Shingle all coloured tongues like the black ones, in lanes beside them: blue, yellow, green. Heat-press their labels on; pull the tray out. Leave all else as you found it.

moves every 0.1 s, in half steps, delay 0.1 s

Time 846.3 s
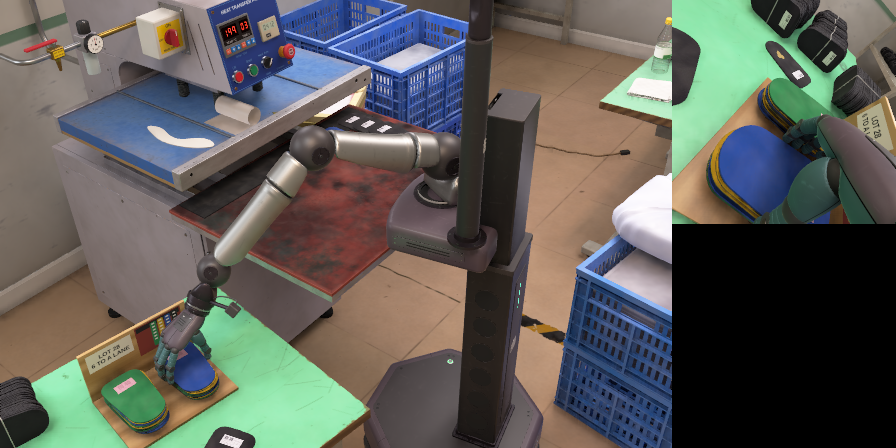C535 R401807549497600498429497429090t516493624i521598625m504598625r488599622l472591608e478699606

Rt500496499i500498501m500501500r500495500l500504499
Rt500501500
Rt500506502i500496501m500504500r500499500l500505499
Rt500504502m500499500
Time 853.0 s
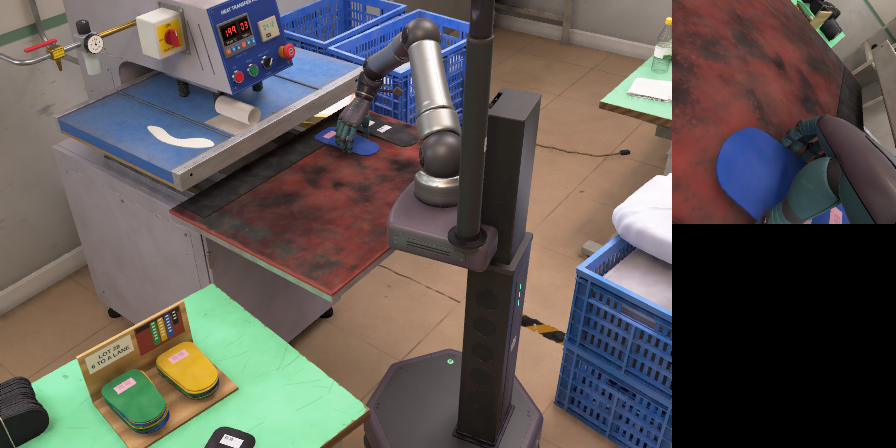C535 R499782758493600503443499418088t515489623i521592626m504593625r488587622l472588609e545681714

Rt500504501
Rt500501500i500499500
Rt500499500i500501500m500501500r500501500l500501500
Rt500498499i500503500m500503500r500504500l500502500
Rt500495498i500505500m500506500r500506500l500505499
Rt500489494i500518496m500518497r500519499l500517492
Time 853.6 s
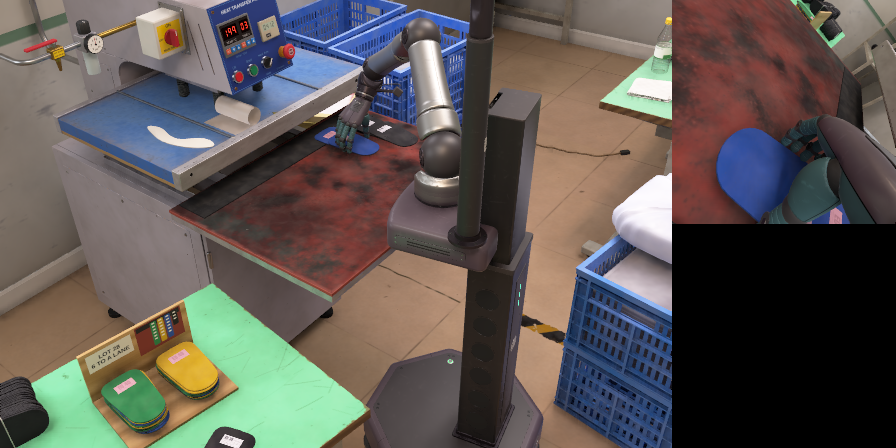C535 R499782758493600503443499418092t515487623i521593626m504594625r488588622l472589609e545681714

Rt500493496r500519497l501515492
Rt500499499i500511496r500516497l500512493
R501496496r500509498l500505497
R503488495l499505497
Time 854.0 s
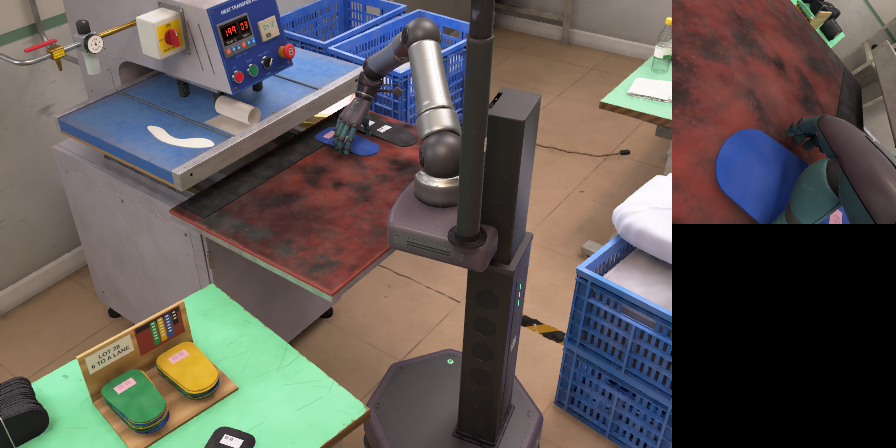C535 R499782758493600503443499418096t515480619i521610622m504611623r487608619l473605602e545681714

R503476493
R502456481
R497440464l500502499
R482440430500502500500
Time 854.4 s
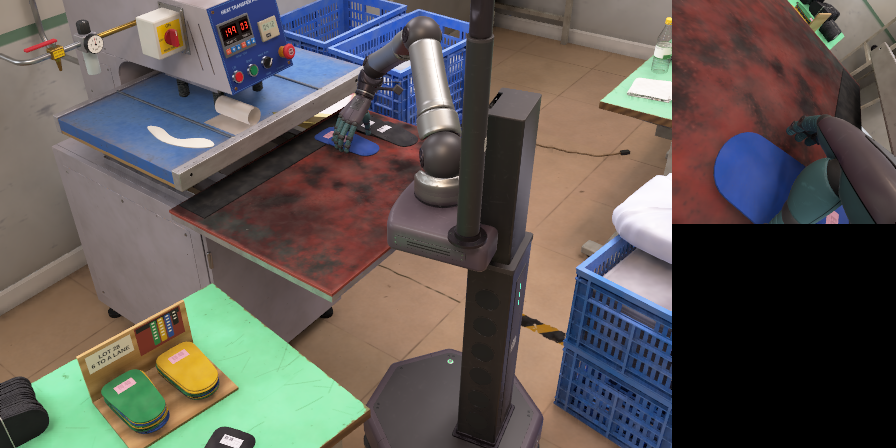C535 R499779757493600503443499418096t515482620i521611621m504612623r487613619l472608600e545679713

R466454399l500501499
R453474377498502498500
R445488368498504498500
R442496365
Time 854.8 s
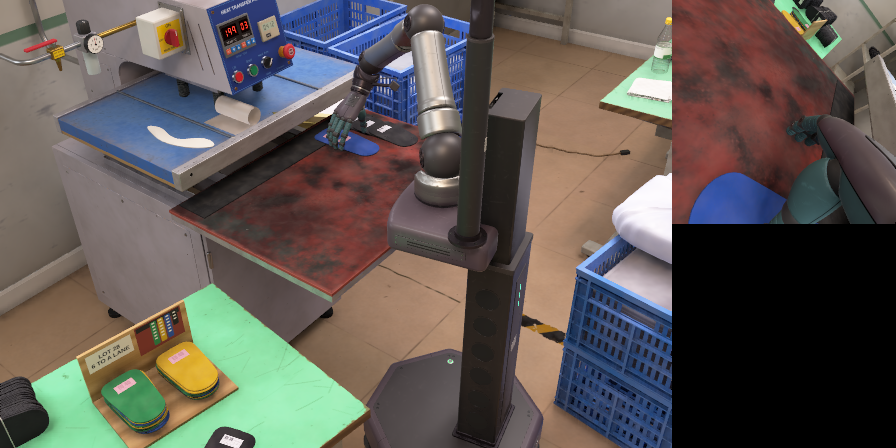C535 R495771744493600503442499418096t515482620i521611621m504612623r487613619l472610599e545668705

R442498363500504498500e478450441
R444500362e477454444
R444500362500504498500e477460445
R442500365e480466451
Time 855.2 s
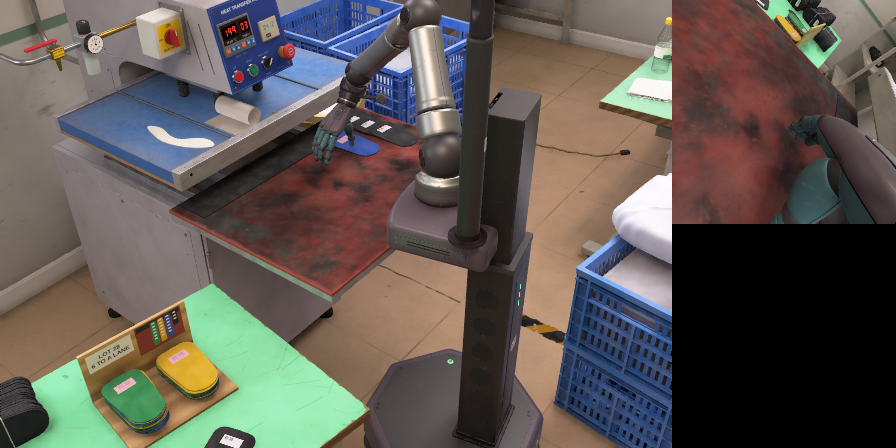C535 R485771722495600503441499419096t515482620i521611621m504612623r487613619l472610598e542660695

R442500365498504500500e478472453
R442500365
R442500365498504500500
R444500364
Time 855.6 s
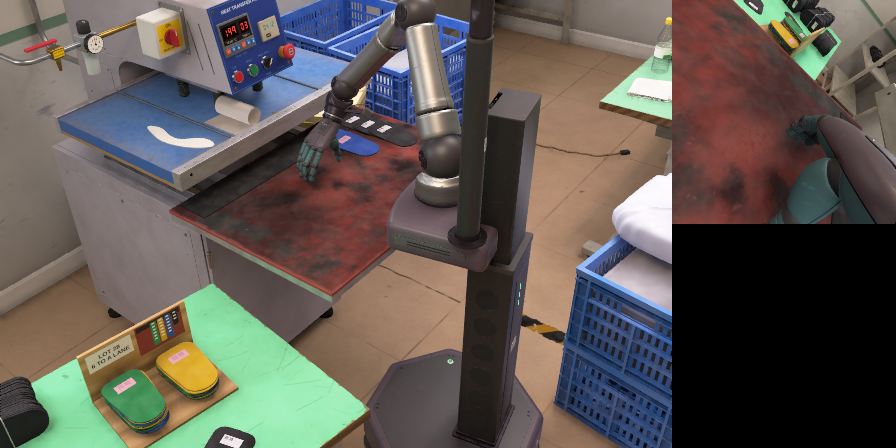C535 R475771701495600503439499421096t515482620i521611621m504612623r487613619l472610598e538655687

R442500365500504500500
R444500364
R443500367498504500500
R443500367498504498500
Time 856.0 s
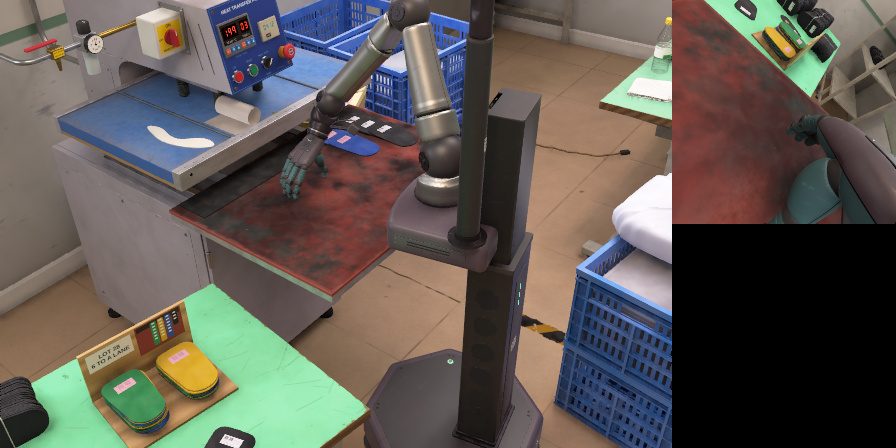C535 R465771679496600503438500422096t515482620i521611621m504612623r487613619l472610598e534652681

R445500366
R444500364
R444500364500504500500
R442500365
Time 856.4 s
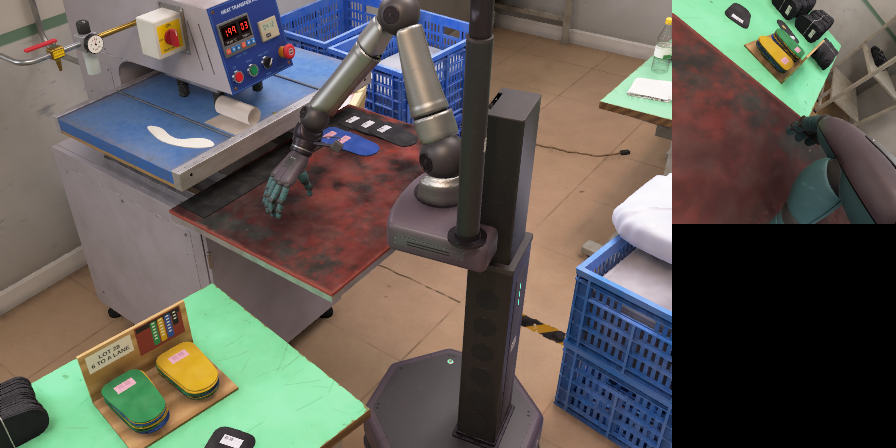C535 R456772658497600502436500423096t515482620i521611621m504612623r487613619l472610598e527652677

R443500367498504500500e440506455
R442500365498504500500
R444500364
R442500365498504500500
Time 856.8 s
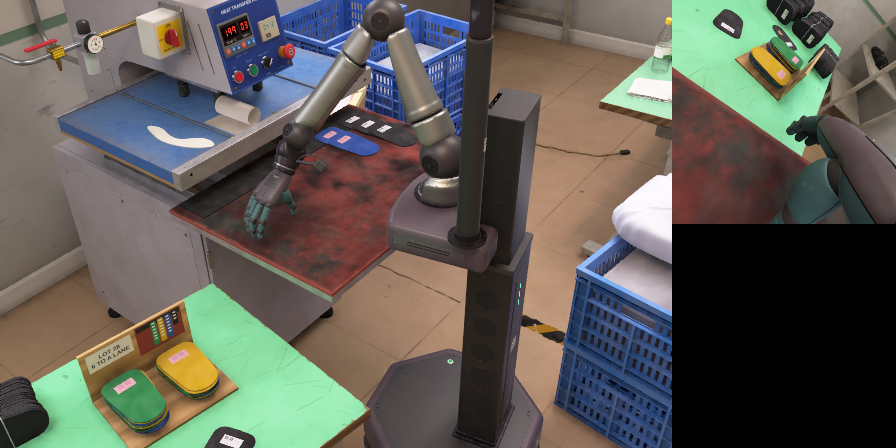C535 R446772636498600502435500424096t515482620i521611621m504612623r487613619l472610598e518653670

R443498367
R443498367498504500500
R445498366500504500500
R445500366500504500500
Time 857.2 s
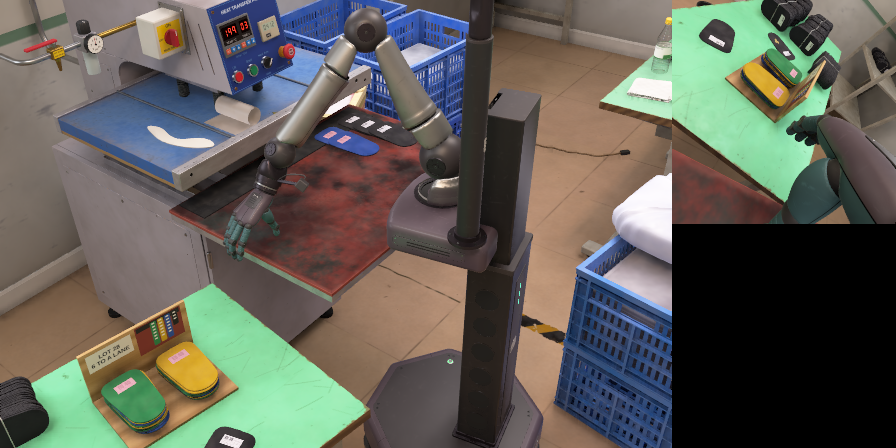C535 R436772615498600501433500426096t515482620i521611621m504612623r487613619l472610598e508655659

R445500366
R443500367498504500500
R443498367
R445498366e473534375
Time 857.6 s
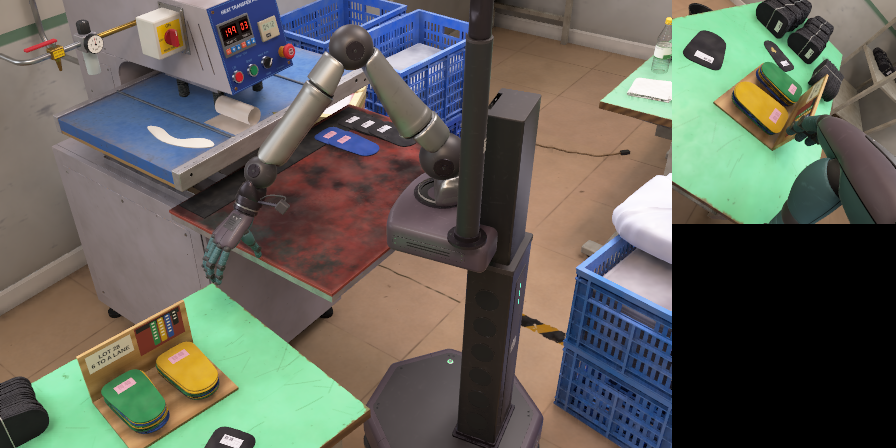C535 R427773593499600501432500427096t515482620i521611621m504612623r487613619l472610598e499658642

R445500366500504500500e479540372
R445512368e475552376
R447530376500504500500e470566390
R457560405e461576416
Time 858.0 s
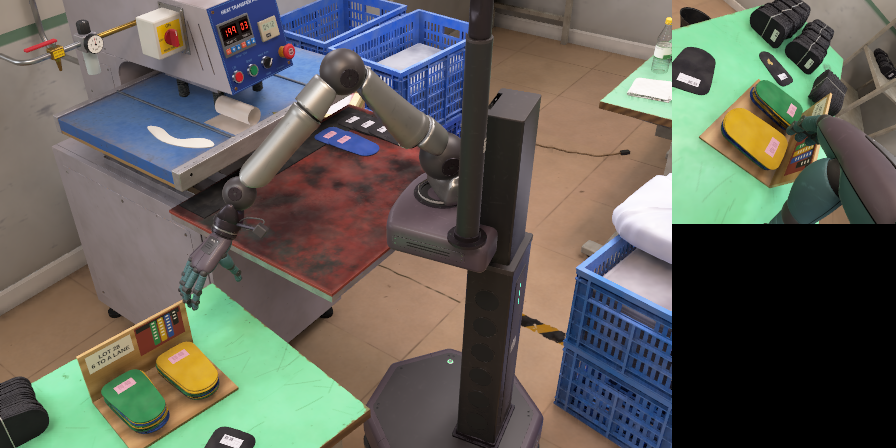C535 R417773572500600501430500428096t515482620i521611621m504612623r487613619l472610598e495664622

R469584435498504500500e454580444
R482588469
R491576487498504500500
R498548498
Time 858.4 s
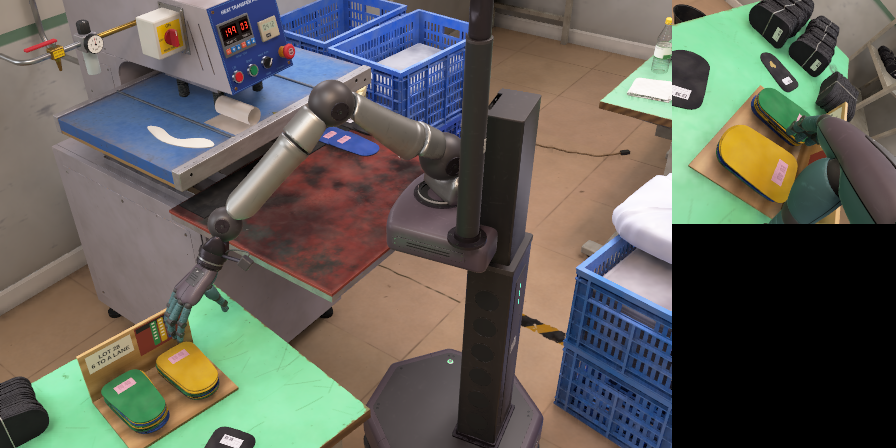C535 R410785559501600501429501430096t515482620i521611621m504612622r487613619l472610598e488676611

hold
hold
R502500502
hold
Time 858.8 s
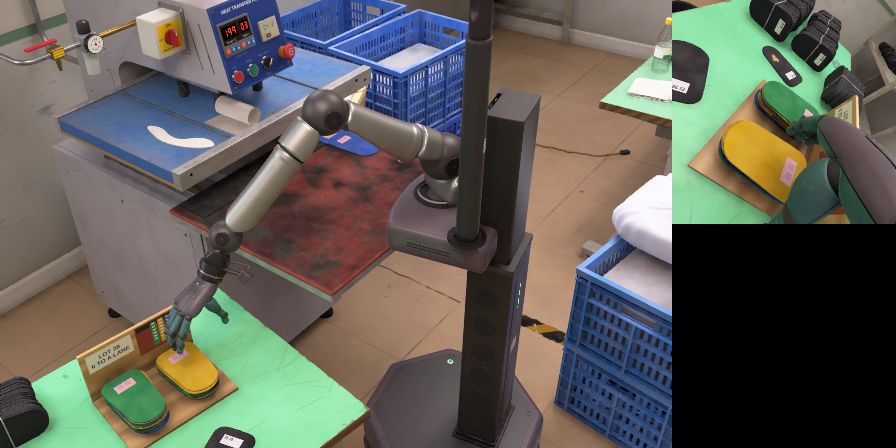C535 R410791558500600500428500430096t515482620i521611621m504612622r487613619l472610598e485680611

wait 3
R503498504
R505498505
hold
hold
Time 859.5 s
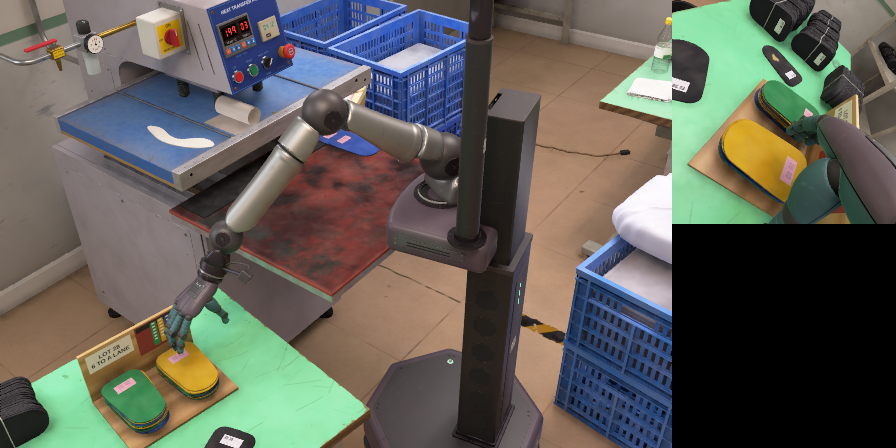C535 R410791559500600500428500430096t515482620i521611621m504612622r487613619l472610598e485680611

hold
hold
R494508489
R485520474498498502500
R471540455498496502500
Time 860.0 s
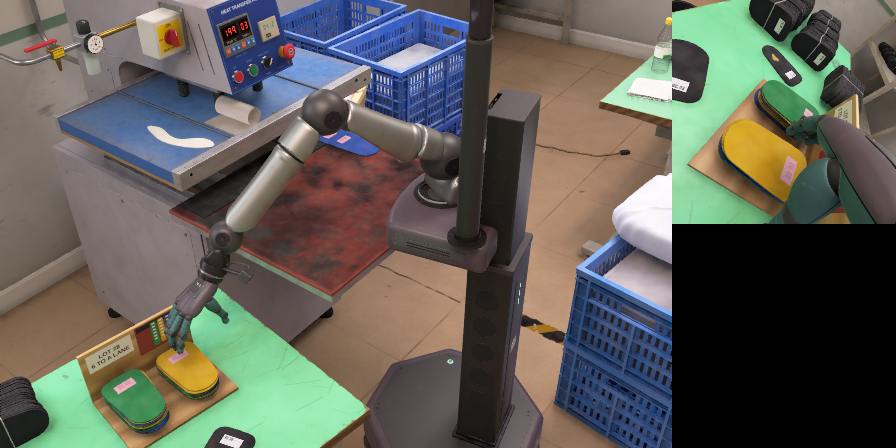C535 R409792558500600500428500430096t515482620i521611621m504612622r487613619l472610598e485680611

R462556442496496503500
R465568446496496503500
R473570458496496503500
R485558474
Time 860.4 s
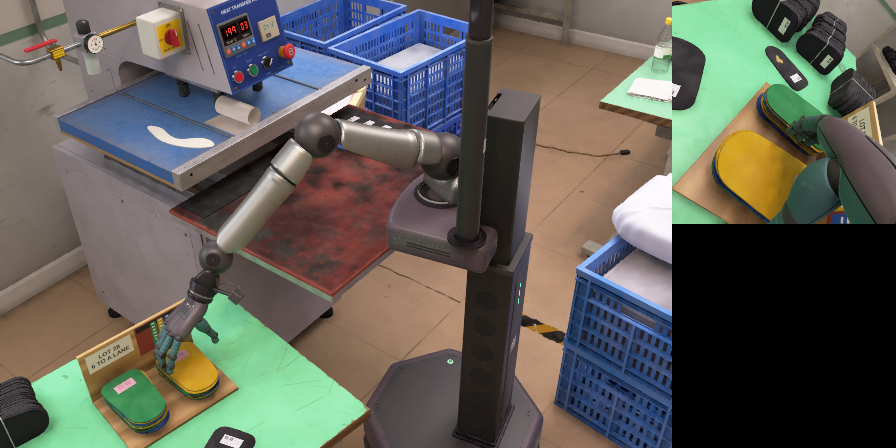C535 R403801550499600499430499429096t515482620i521611621m504612622r487613619l472610598e481691606

R494540489497496505500
hold
hold
hold
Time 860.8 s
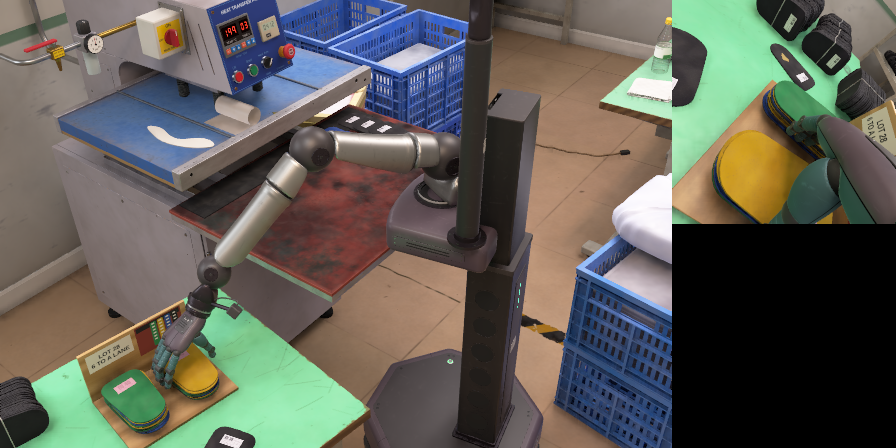C535 R402807547498600497431497427096t515482620i521611621m504612622r487613619l472610598e478699606

R502500502500500500500
hold
hold
Rt500511505i500490505m500488503r500486503l500490506
